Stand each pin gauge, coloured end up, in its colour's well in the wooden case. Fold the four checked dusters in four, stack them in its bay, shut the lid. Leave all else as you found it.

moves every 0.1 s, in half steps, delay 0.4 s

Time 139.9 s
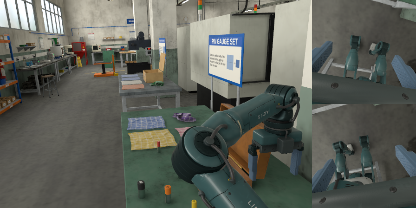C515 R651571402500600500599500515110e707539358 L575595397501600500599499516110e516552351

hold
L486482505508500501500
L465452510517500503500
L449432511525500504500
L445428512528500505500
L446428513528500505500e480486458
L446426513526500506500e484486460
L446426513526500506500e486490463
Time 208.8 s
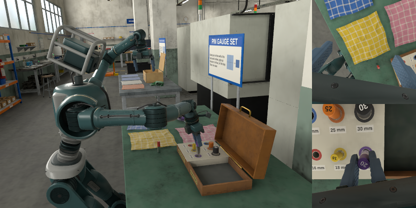C515 R547635534525597508532500405019e495571466 L480549631510598519590499456110e417528656

R500502500
R500504500
R500506500
R500508500
R500508500
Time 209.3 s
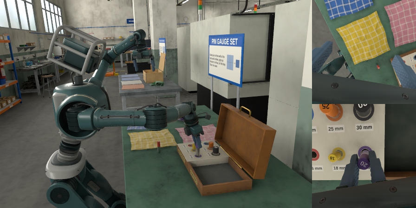C515 R547636534525597508532500405019e495572466 L480549631510598518590499456110e417528656

R500508500
R500508500
R500510500
R500510500
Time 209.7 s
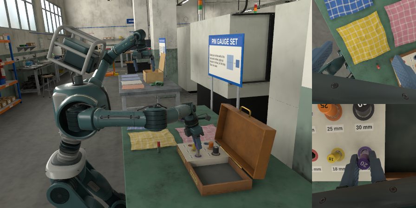C515 R547638534525597508532500405019e495573466 L480549631510598519590499456110e417528656

R500510500
R500510500
R500510500
R500512500
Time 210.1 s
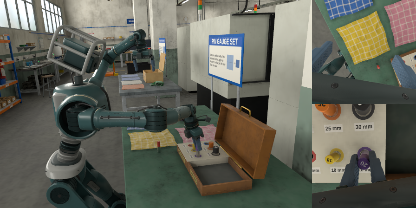C515 R547640534525597508532500405019e495574467 L480549631510598519590499456110e417528656

R500512500
R500512500
R500510500
R500510500
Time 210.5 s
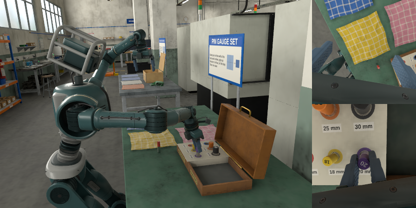C515 R547642534525597508532500405019e495575467 L480549631510598519590499456110e417528656

R500510500
R500512500
R500510500
hold
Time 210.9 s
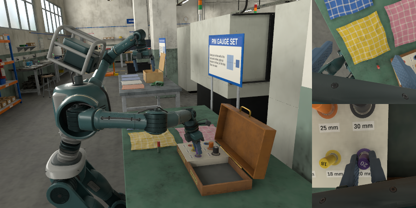C515 R547645534525597508532500405019e495576467 L480549631510598519590499456110e417528656

R500500500
hold
hold
hold
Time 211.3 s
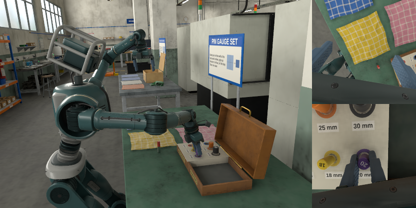C515 R547646534525596508532500405019e495577467 L480549631510598519590499456110e416528656

hold
hold
R500500500500500500517
hold
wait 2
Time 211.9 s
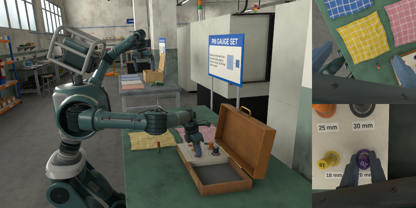C515 R547646534525597508532500405019e495577467 L480549631510598518590499456110e417528656

hold
hold
R500456500
R492420503
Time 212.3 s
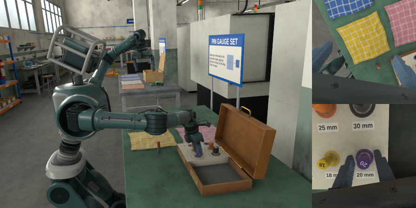C515 R547646534525597508532500405036e495577467 L480549631510598519590499456110e417528656

R463432521500496500500
R430476539501490502500
R411498550501488502500
R409498551500488500500
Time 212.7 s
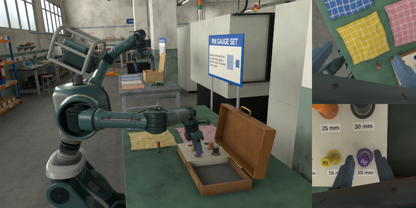C515 R547637534525596508532500405036e495572466 L480549631510598519590499456110e417528656

R409498551498488501500
R409500551498488501500
R409500551501488502500
R412500552501488502500
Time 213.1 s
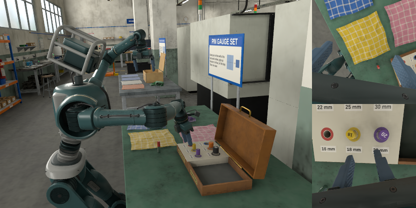C515 R530634544524596511540500408036e495570467 L480549631510598519590499456110e417528656

R422508557500486500500
R435518560500482500500
R440524561501482502500
R445522558501482502500
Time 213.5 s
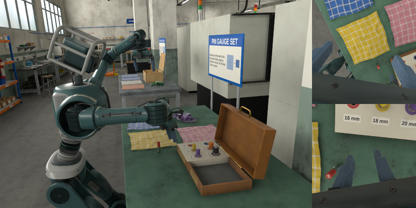C515 R511634555523597513547500412036e496569474 L480549631510598519590499456110e417528656

R465514537500488500500
hold
R500500500
hold
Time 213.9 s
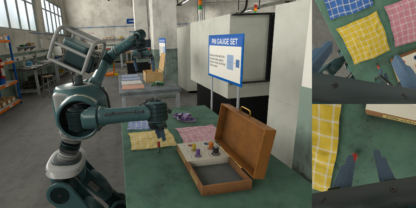C515 R498638568521597516558501419036e496572487 L480549631510598519590499456110e417528656

R501502502
R501512502
R502526503
R502532503
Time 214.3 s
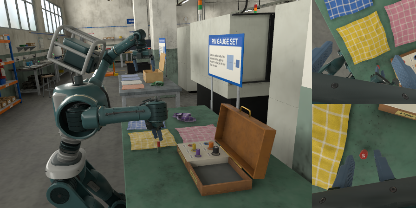C515 R497638570520597516560500420036e496572488 L480549631510598519590499456110e417528656

R502532503
R502532503
R504528502
R504518502
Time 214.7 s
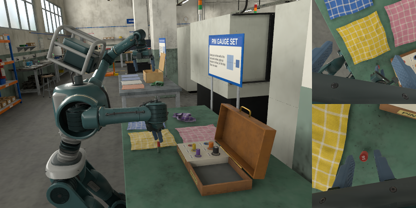C515 R497643570520597516560500420036e496574489 L480549631510598519590499456110e417528656

hold
hold
hold
R500500500500500500464
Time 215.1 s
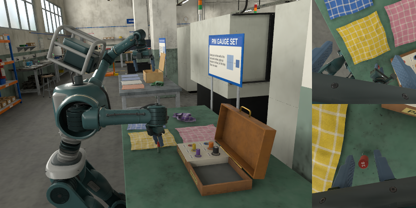C515 R498648571520597516560500420036e496578490 L480549631510598519590499456110e417528656

hold
hold
hold
hold
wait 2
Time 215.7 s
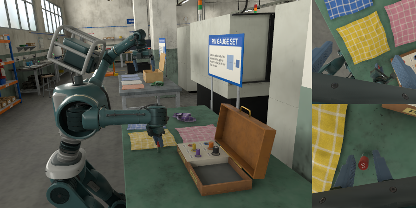C515 R498649571520597516560500420023e496578490 L480549631510598519590499456110e417528656

hold
R499480498
R502458499
R518432497
R535414498
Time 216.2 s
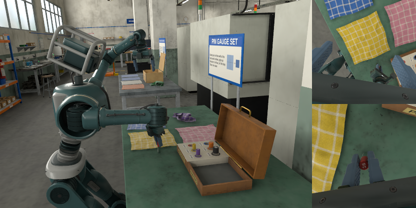C515 R498649571520597516560500420015e496578490 L480549631510598519590499456110e417528656

R545406495
R550410494499502498500
R560442495499508498500
R570476495500512500500
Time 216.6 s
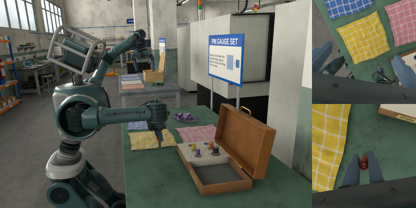C515 R501636570520597516560501420015e496571488 L480549631510598519590499456110e417528656

R577496495500514500500
R579498494500516500500
R579496494500516500500
R576498493502516499500
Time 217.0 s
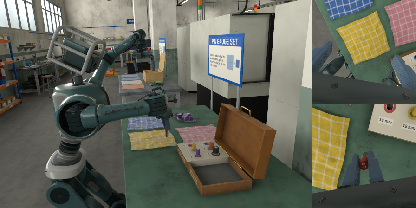C515 R514623569521597514556500417015e496565487 L480549631510598519590499456110e417528656

R560510495
R541524496
R532530497
R530530498
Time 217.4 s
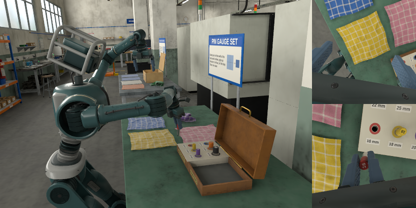C515 R530623567522597512546500411015e496566490 L480549631510598519590499456110e417528656

R530532498
R528530498
R518518497
hold
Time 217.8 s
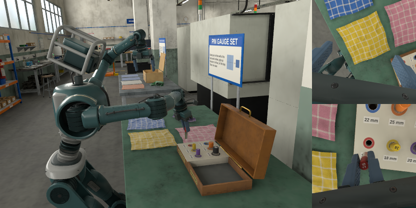C515 R538628566523597512545500411015e496570492 L480549631510598519590499456110e417528656

hold
R500498500
R500500500
R501506502
